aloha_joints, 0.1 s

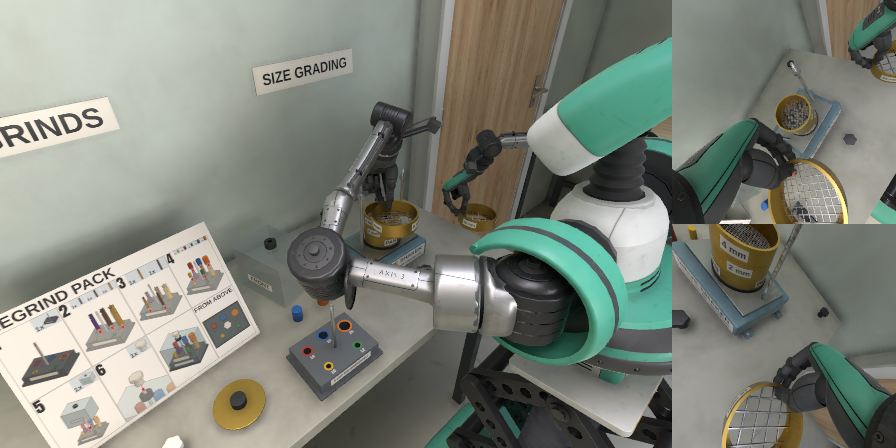R joints 94 71 -88 122 76 -72 36, 440 -226 106, -28 -8 -96, 91 28 -29, 0, tips 14 40 124, 24 53 125, 7 55 125, -10 43 56, -22 42 51. L joints 93 38 -62 110 81 -102 44, 449 80 258, -28 13 -95, -87 38 31, 0, tips 15 -38 124, 25 -51 125, 6 -53 125, -10 -43 56, -22 -42 51. Torso joints 226. Base. Camera -70 622 712, 66 -49 -56, -63 -78 -5
[1.631, 0.662, -1.079, 1.913, 1.405, -1.783, 0.761, 0.00, 0.015, -0.038, 0.124, 0.025, -0.051, 0.125, 0.006, -0.053, 0.125, -0.010, -0.043, 0.056, -0.022, -0.042, 0.051, 1.632, 1.246, -1.541, 2.132, 1.321, -1.252, 0.623, 0.00, 0.014, 0.040, 0.124, 0.024, 0.053, 0.125, 0.007, 0.055, 0.125, -0.010, 0.043, 0.056, -0.022, 0.042, 0.051, 0.226, 0.000, 0.000, 0.000]

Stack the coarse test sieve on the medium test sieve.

[1.646, 0.511, -1.138, 1.813, 1.366, -1.755, 0.781, 0.00, 0.018, -0.054, 0.118, 0.022, -0.043, 0.122, 0.005, -0.047, 0.122, -0.010, -0.043, 0.056, -0.022, -0.042, 0.051, 1.633, 1.245, -1.540, 2.131, 1.324, -1.255, 0.623, 0.00, 0.017, 0.056, 0.118, 0.021, 0.045, 0.122, 0.005, 0.047, 0.122, -0.010, 0.043, 0.056, -0.021, 0.042, 0.051, 0.226, 0.000, 0.000, 0.000]
